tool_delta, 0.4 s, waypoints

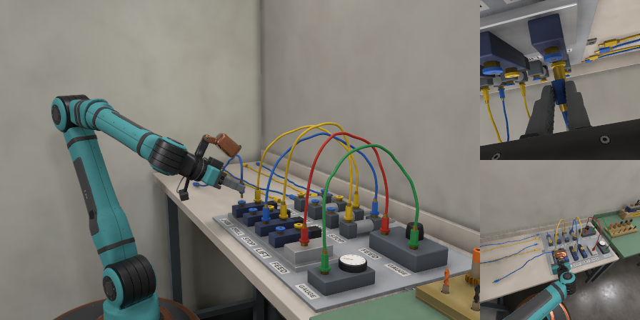R -11 346 1241, 81 48 33, -39 1 92, 15. Camera 453, 0 21 98, 100 2 0

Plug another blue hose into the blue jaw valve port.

R513499506499498502485
